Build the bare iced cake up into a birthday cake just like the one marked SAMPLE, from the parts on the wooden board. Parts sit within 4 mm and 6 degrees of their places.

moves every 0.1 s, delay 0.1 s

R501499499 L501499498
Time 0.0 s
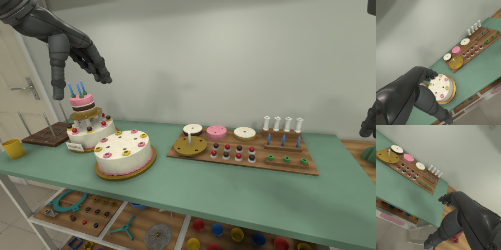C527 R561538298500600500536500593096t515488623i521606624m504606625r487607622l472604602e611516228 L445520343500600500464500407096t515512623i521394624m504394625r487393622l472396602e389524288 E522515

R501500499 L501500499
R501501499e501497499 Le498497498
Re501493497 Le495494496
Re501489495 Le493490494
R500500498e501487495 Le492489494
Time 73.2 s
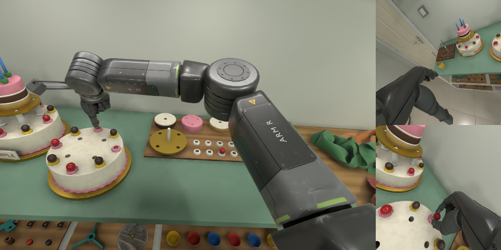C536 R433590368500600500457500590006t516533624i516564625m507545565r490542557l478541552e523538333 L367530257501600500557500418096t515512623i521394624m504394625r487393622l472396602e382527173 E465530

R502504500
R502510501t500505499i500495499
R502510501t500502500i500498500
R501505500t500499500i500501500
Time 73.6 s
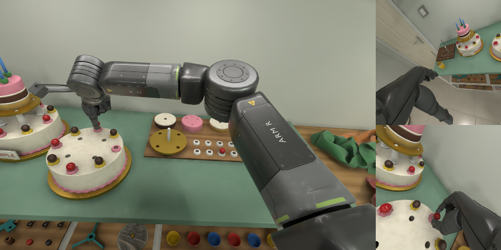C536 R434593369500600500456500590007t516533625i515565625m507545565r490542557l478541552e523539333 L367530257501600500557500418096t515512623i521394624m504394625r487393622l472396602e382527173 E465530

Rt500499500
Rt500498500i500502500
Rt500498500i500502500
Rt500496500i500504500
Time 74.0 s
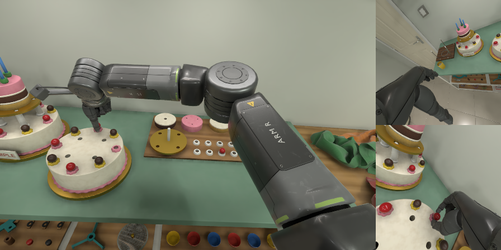C536 R434593369500600500457500590010t516531625i515567625m507545565r490542557l478541552e523539333 L367530257501600500557500418096t515512623i521394624m504394625r487393622l472396602e382527173 E465530

Rt500494500i500502500m500499503r500500502l500500502
Rm500499505r500500504l501498503
R502494500t499497500m500500506r500499504l501498503
R502482500500501500500m499500506r500500503l501499503
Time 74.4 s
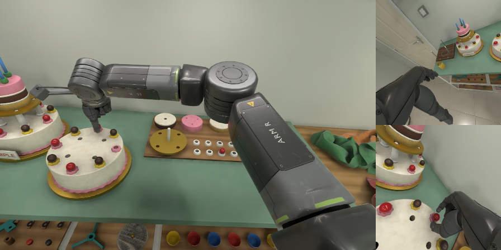C536 R434593369500600500456500590016t516525625i515569625m507544570r490542561l479539555e523539333 L367530257501600500557500418096t515512623i521394624m504394625r487393622l472396602e382527173 E465530

R510472500500503500500t499499500i500501500m499500502r500500502l500499502
R526470499500505500500m500500502r500500502l500500502
R545479499500507500500m500500502r500500502l500500502
R560493500500510500500e550489507
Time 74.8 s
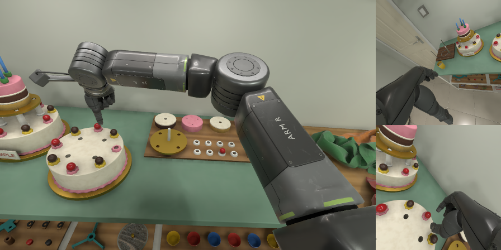C536 R443583369500600500462500593018t515524625i515570625m506543573r490542563l479539558e532534334 L367530257501600500557500418096t515512623i521394624m504394625r487393622l472396602e382527173 E465530

R568506500500511500500r500499502l500500502e557496505
R572512500499512500500e558501503
R571512500499513500500
R572512500499514499500r500499501
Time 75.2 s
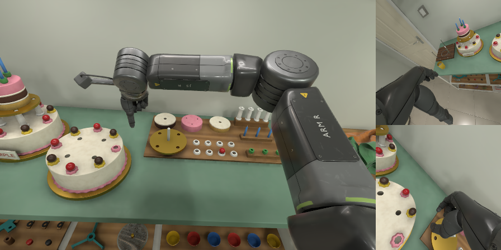C536 R469586369499600500478499598018t515524625i515570625m506543574r490541565l478539560e554533335 L366530257501600500557500418096t515512623i521394624m504394625r487393622l472396602e382527173 E465530

R571512499499514499500
R572512499499515499500
R572512499500514499500
R572512499500513499500
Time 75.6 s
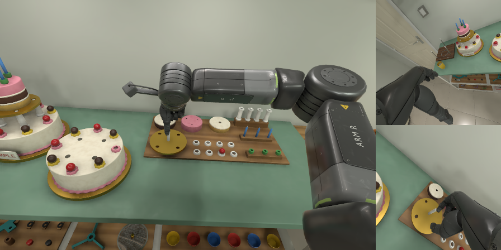C536 R497591369500600500497500600018t515524625i515570625m506543574r490540566l478539560e577538331 L366530257501600500557500418096t515512623i521394624m504394625r487393622l472396602e382527173 E465530

R571513500500513500500
R570512500500512500500
R569513499499510499500
R565515498499508499500
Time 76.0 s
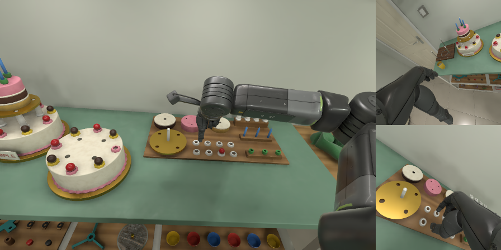C536 R525596369499600500513500599018t515524625i515570625m506543574r490540566l478539560e598548320 L366530257501600500557500418096t515512623i521394624m504394625r487393622l472396602e381527173 E465530

R552518499500506499500
R531521499
R513518499500501500500
R503510500
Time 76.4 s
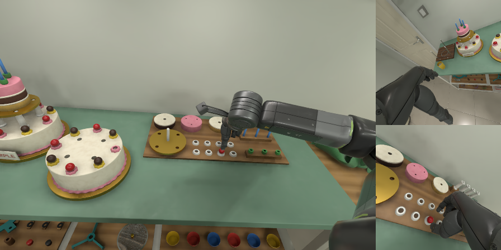C536 R539604368500600500518500598018t515524625i515570625m506543574r490540566l478539560e607554312 L366530257500600500557500418096t515512623i521394624m504394625r487393622l472396602e381527173 E465530

hold
hold
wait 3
R499499500
R498499500
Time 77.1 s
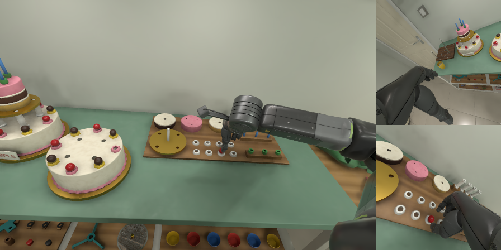C536 R539605369500600500519500598018t515524625i515570625m506543574r490540566l478539560e608554312 L366530257500600500557500418096t515512623i521394624m504394625r487393622l472396602e381527173 E465530

hold
hold
hold
R501507499
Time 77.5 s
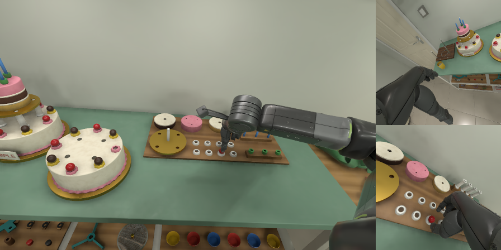C536 R539605369500600500519500598018t515524625i515570625m506543574r490540566l478539560e607554312 L366530257500600500557500418096t515512623i521394624m504394625r487393622l472396602e381527173 E465530

R501514498t500502500i500498500
R501516498t500504499l500500499
R500513499t500507498i500495499m500500497r500500497l501500498
R500508499t500505500i500496500m500500501r499500500l501500500
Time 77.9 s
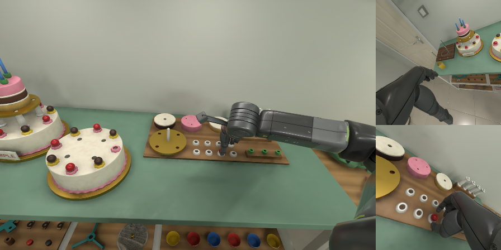C536 R539611368500600500519500598013t515528624i515568625m506543573r490540565l479539559e607555312 L366530257500600500557500418096t515512623i521394624m504394625r487393622l472396602e381527173 E465530

R500504499t500502501m500500501r500500501
Rt500501501i500497501l500500501
Rt500503500i500496500
R500499500t500505500i500495500
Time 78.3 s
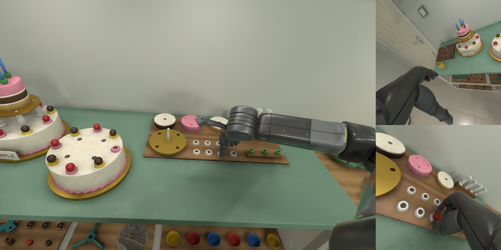C536 R539612368500600500519500598008t515531625i515565626m506543574r490540566l479539560e607555312 L366530257500600500557500418096t515512623i521394624m504394625r487393622l472396602e381527173 E465530

Rt500501500i500498500
Rt500504498i500494498m500500499r500500499l500500499
Rt501507497i501491497m500500497r500500497l500500497
Ri501492498l501500497
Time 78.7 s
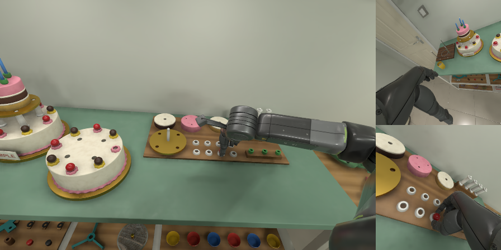C536 R539612368500600500519500598007t515531624i515562625m506543573r490540565l479539558e607555312 L366530257500600500557500418096t515512623i521394624m504394625r487393622l472396602e381527173 E465530

R500492499t501508498m500500497r500500497
R500479499500499500500m500500497r500500497l501501497
R487472496500496500500m500500497r500500497
R463474491500492500500m500500497r500500497l500500498e480483519 Le500500501
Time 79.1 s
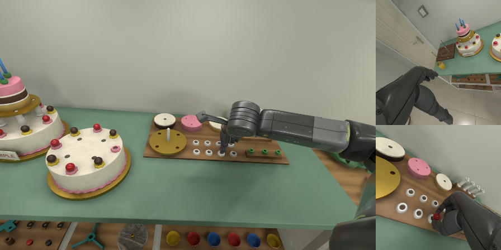C536 R537606368499600500517500599006t515532624i515562626m506544569r491540561l479540555e607554313 L366530257500600500557500418096t515512623i521394624m504394625r487393622l472396602e381527173 E465530

R443479486500489499500m500500497r500501498l500501498e466475530
R433483484500486499500e457473533
R430486483500484500500m500501498r499501499e453475530
R430487483500483500500
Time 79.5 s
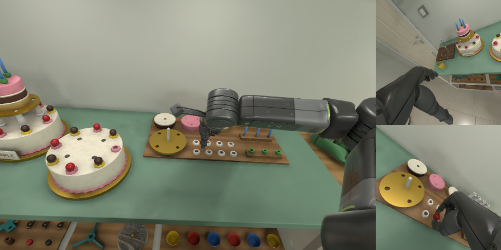C536 R513599362501600500499500600006t515532624i515562626m506544566r490541559l479541553e592544324 L366530257500600500557500418096t515512623i521394624m504394625r487393622l472396602e382527173 E465530

R431486482500483500500m500501498r500501499l500501499
R431486482499483501500
R431486483500483501500
R432486483500484501500e446482511
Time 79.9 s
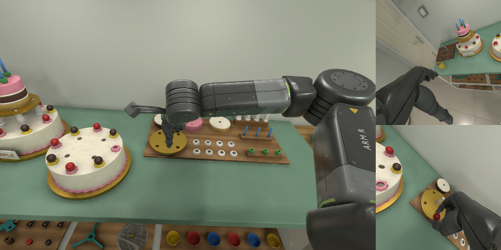C537 R485593355501600500475500597007t515532624i515563626m506545564r490542558l479542552e570537333 L366530257500600500557500418096t515512623i521394624m504394625r487393622l472396602e382527173 E465530

R433487483500485501500
R435486483500487501500
R446491486500491500500
R463497490500494501500
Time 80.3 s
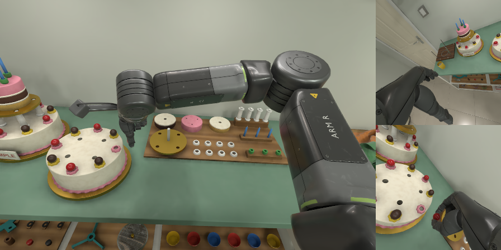C536 R460589349501600500459501591007t515532624i515563626m506545564r490542558l479542552e549532335 L366530257501600500557500418096t515512623i521394624m504394625r487393622l472396602e382527173 E465530

R481502495
R494502498
hold
hold
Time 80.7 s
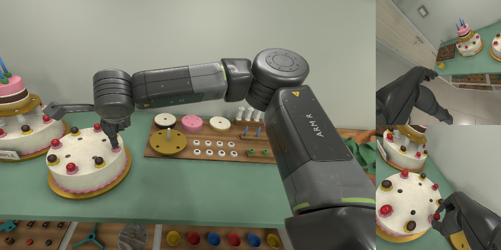C536 R454590348500600500457500590007t515532624i515563626m506545564r490542558l479542552e544532335 L366530257501600500557500418096t515512623i521394624m504394625r487393622l472396602e382527173 E465530

hold
hold
hold
R502499500
R503499500
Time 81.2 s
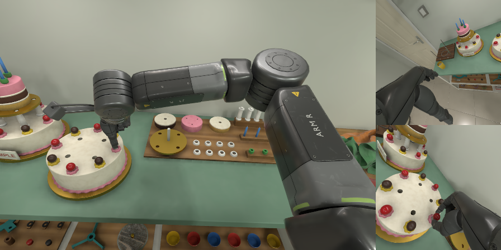C536 R454590348500600500457500590007t515532624i515563626m506545564r490542558l479542552e544532335 L366530257501600500557500418096t515512623i521394624m504394625r487393622l472396602e382527173 E465530

hold
hold
hold
R502505500t499507499i501492498r499501499
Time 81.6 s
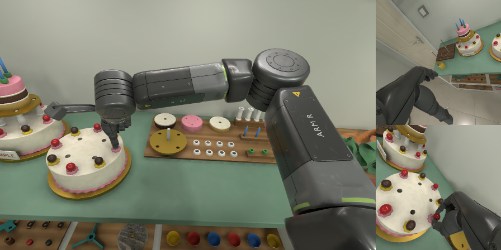C536 R455590348500600500457500590007t515532624i515563626m506545564r490542558l479542552e544532335 L366530257501600500557500418096t515512623i521394624m504394625r487393622l472396602e382527173 E465530

R502510501t500505499i501494498
R502509501t500502500i500498500r500499500
R501504500t501500499i500501500r501499501
Rt501499500i500502500
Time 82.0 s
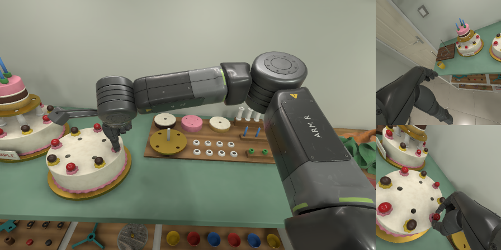C536 R455593348500600500457500590008t515531624i515563626m506545564r490541558l479542552e544534335 L366530257501600500557500418096t515512623i521394624m504394625r487393622l472396602e382527173 E465530

Rt501498500i500502500
Rt500498500i500502500
Rt500495500i500505500m500500502r500500501l500499501
R502499500m500498504r499500503l500498503
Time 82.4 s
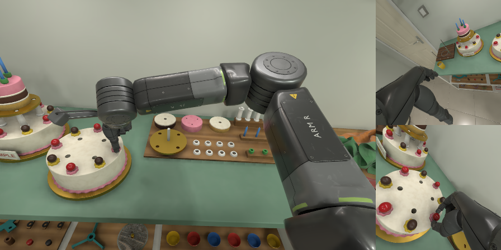C536 R455593348500600500457500590013t515528624i515567626m506545565r491541558l479541552e544534336 L366530257501600500557500418096t515512623i521394624m504394625r487393622l472396602e382527173 E465530

Rm500499503r499500504
R502497500m500499507r499500504l501498503
R501487500t500499500l501498503
R503476501500501500500t500498500i500501500m500500505r500500502
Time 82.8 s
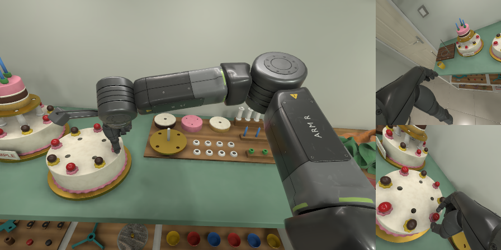C536 R455592348500600500457500590016t515525624i515570626m507543572r490541563l479538557e545533335 L366530257501600500557500418096t515512623i521394624m504394625r487393622l472396602e382527173 E465530

R519475511500503500500t500496500i500502499r500500502l500500502
R539481523500506500500
R554491532500508500500e548501497
R560497536500509500500i500501500r500499501l500501501
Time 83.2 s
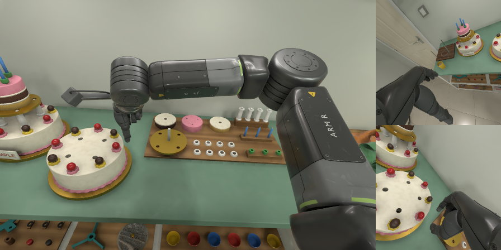C536 R467585356500600500463500593021t515522624i515572625m507543574r490541565l479538558e557532334 L366530257501600500557500418096t515512623i521394624m504394625r487393622l472396602e382527173 E465530

R562500538500509500500
R562501538500510500500
R561500537500511500500
R562500537500512499500e538511488
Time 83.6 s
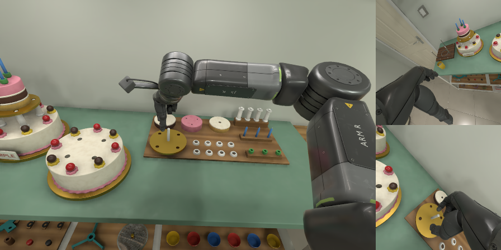C536 R491585371500600500476500597022t515521624i515572625m507543574r490540566l479539559e576537331 L366530257501600500557500418096t515512623i521394624m504394625r487393622l472396602e382527173 E465530

R562500537501512499500e535511487
R561501537501512500500e530510487
R561501537500513500500
R561500537500512500500
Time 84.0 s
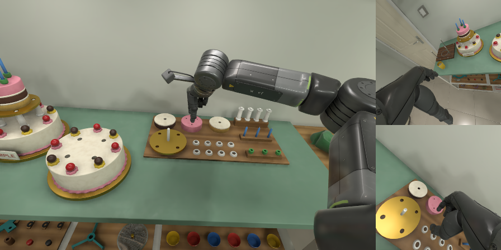C536 R515586386500600500493500600022t515521624i515572625m507543574r490540566l479539559e589541326 L366530257501600500557500418096t515512623i521394624m504394625r487393622l472396602e381527173 E465530

R561500536500512500500
R561501537501511500500
R561501537501511499500
R561500537501510499500
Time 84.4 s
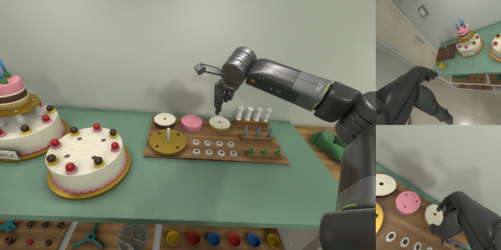C536 R540586401500600500508500600022t515521624i515572625m507543574r490540566l479539559e595545322 L366530257500600500557500418096t515512623i521394624m504394625r487393622l472396602e381527173 E465530

R559500535500508500500e504501496
R555501533500507500500
R541503525501505500500
R526506515
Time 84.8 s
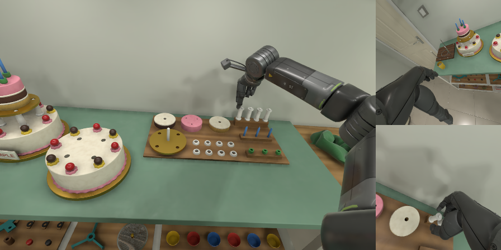C537 R561587414500600499518501598022t515521624i515572625m507543574r490540566l479539559e596546322 L366530257500600500557500418096t515512623i521394624m504394625r487393622l472396602e381527173 E465530

R512504507501501499500
hold
hold
hold
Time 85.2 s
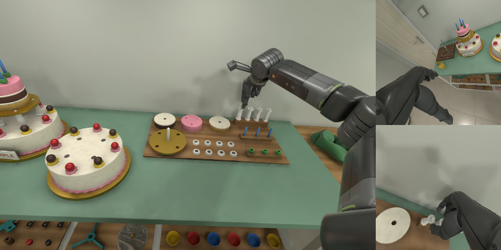C537 R564589416500600500519500598022t515521624i515572625m507543574r490540566l479539559e596546322 L366530257500600500557500418096t515512623i521394624m504394625r487393622l472396602e381527173 E465530

hold
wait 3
R498498498
hold
R499498498
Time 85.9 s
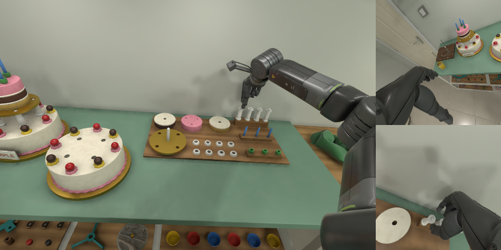C537 R564589416500600500519500598022t515521624i515572625m507543574r490540566l479539559e596546322 L366530257500600500557500418096t515512623i521394624m504394625r487393622l472396602e381527173 E465530

hold
hold
R500508499
R500517498t500503500i500499500
R501521498t500505500i500497500
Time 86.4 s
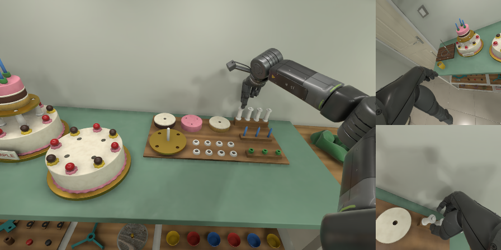C536 R564591416500600500519500598021t515521624i515572625m507543574r490540566l479539559e596547322 L366530257500600500557500418096t515512623i521394624m504394625r487393622l472396602e381527173 E465530

R500517499
R500510499t500504500i500497500
R500504499t500504500i500497500
Rt500504500i500497500
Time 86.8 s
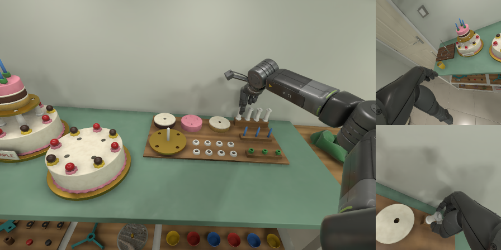C537 R564597416500600500519500598014t515527624i516569625m507543574r490540566l479539559e596549321 L366530257500600500557500418096t515512623i521394624m504394625r487393622l472396602e381527173 E465530

Rt500504500i500497500
Rt500503500i500497500
Rt500503500i500497500
Rt500504500i500497500
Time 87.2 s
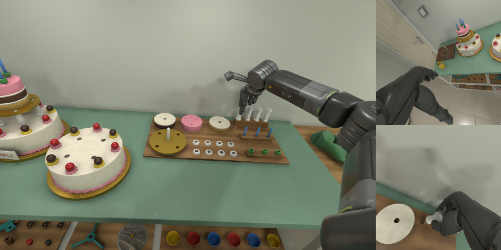C537 R564597416500600500519500598008t516531624i516565625m507543574r490540566l479539559e596549322 L366530257500600500557500418096t515512623i521394624m504394625r487393622l472396602e381527173 E465530

Ri500497500
Rt500504500i500497500
Rt499500500i499500500
Rt500504499i500496499m500500499r500500499
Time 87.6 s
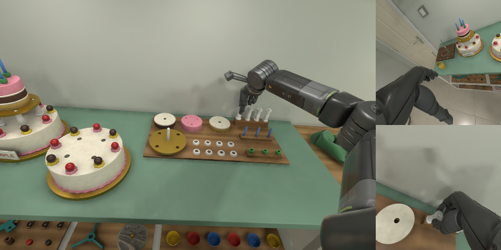C537 R564597416500600500519500598004t515534625i516563625m507543574r490540566l479539559e596549322 L366530257500600500557500418096t515512623i521394624m504394625r487393622l472396602e381527173 E465530

Rt501506498i501493498m500500497r500500497l501500497
Rt501506498
Rt500507498i501493498m500500497r500500497
Rm500500497r500500497l500500498
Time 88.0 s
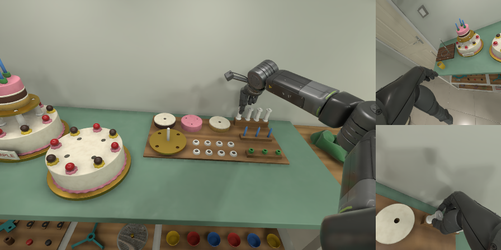C537 R564597416500600500519500598003t516535624i516563625m507543571r490540563l479539557e596549322 L366530257500600500557500418096t515512623i521394624m504394625r487393622l472396602e381527173 E465530

Rm500500497l500500498
R500497499m500500497r500500497l500501498
R500488499
R500477499m500500497r500501498l500501498
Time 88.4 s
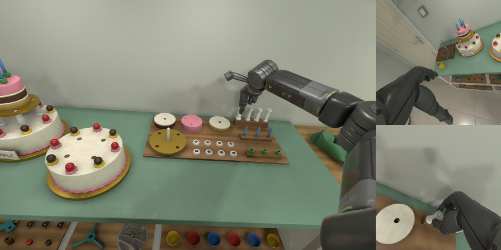C537 R564597416500600500519500598003t515535624i515562625m507544567r490540560l479540554e596548322 L366530257500600500557500418096t515512623i521394624m504394625r487393622l472396602e381527173 E465530

R500467499
R497463497500498500500
R481464491500496500500t501506498m500501499r500501499l500501499
R463469483500494500500e494488502
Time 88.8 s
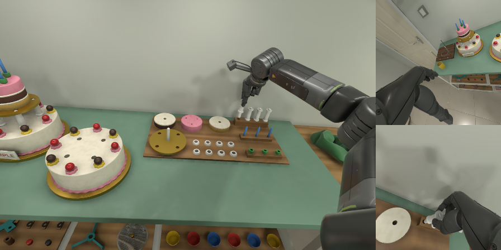C537 R563585415500600500518500598003t515535624i515562625m507544565r490541558l478541553e595545322 L366530257500600500557500418096t515512623i521394624m504394625r487393622l472396602e381527173 E465530

R447478476500493500500e492486503
R438486472500492500500
R434492471500491500500
R434494471500490500500
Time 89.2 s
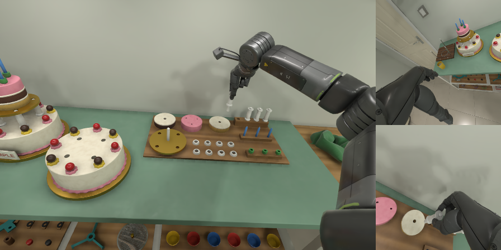C536 R541577406500600501508499600003t515535624i515562625m507545564r490542558l478541552e591541324 L366530257500600500557500418096t515512623i521394624m504394625r487393622l472396602e381527173 E465530

R435494471499489500500
R434493470499489501500
R434494471500489501500e472487511
R434494471500488500500e468486511
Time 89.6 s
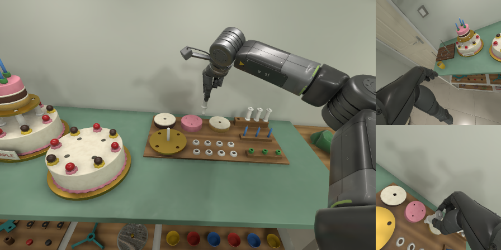C537 R515575395500600500493500600003t515535624i515562625m507545564r490542558l478541552e582537328 L366530257500600500557500418096t515512623i521394624m504394625r487393622l472396602e382527173 E465530

R434493471500488500500e465485510
R434493470500488500500e462488510
R434493470500488501500e459487508
R435493471500488501500
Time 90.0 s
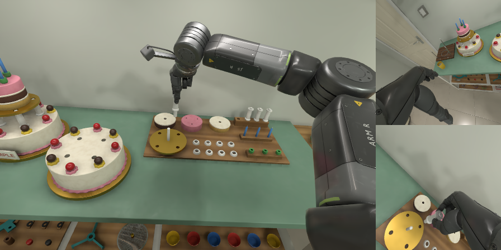C536 R489573384501600500477500597003t515535624i515562625m507545564r490542558l478541552e567531332 L366530257500600500557500418096t515512623i521394624m504394625r487393622l472396602e382527173 E465530

R435494472500488501500
R435493471500489500500
R435494471500490500500
R435493471500491501500
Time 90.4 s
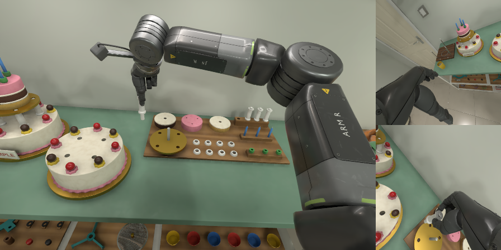C537 R462570372501600500462500592003t515535624i515562625m507545564r490542558l478541552e547527333 L367530257500600500557500418096t515512623i521394624m504394625r487393622l472396602e382527173 E465530

R436494472500491501500
R437495472500492501500e445496489
R441504474500494500500e446499486
R449512477500495500500
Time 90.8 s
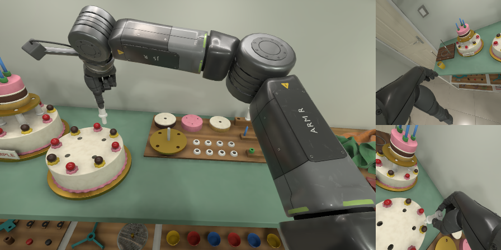C536 R436569361500600500451500587003t515535624i515562625m507545564r490542558l478541552e525526329 L367530257500600500557500418096t515512623i521394624m504394625r487393622l472396602e382527173 E465530

R468520485
R486521493
R499514499
R502506500
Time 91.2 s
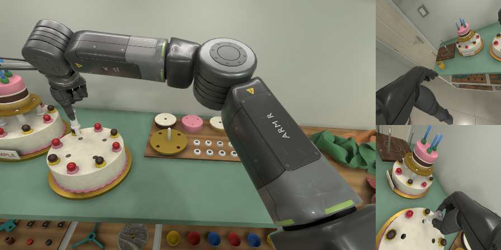C536 R425577356501600500448501586003t515535624i515562625m507545564r490542558l478541552e517530328 L367530257501600500557500418096t515512623i521394624m504394625r487393622l472396602e382527173 E465530

hold
R501499499500500501500
hold
hold
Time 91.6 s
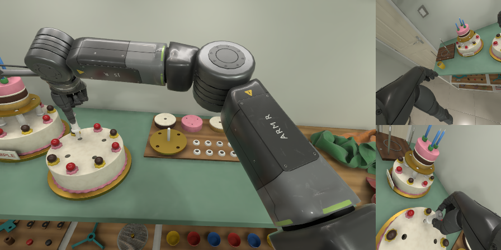C536 R424578356500600500448500586003t515535624i515562625m507545564r490542558l478541552e517530328 L367530257501600500557500418096t515512623i521394624m504394625r487393622l472396602e382527173 E465530

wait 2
R502498500
R503498501
hold
R503499500
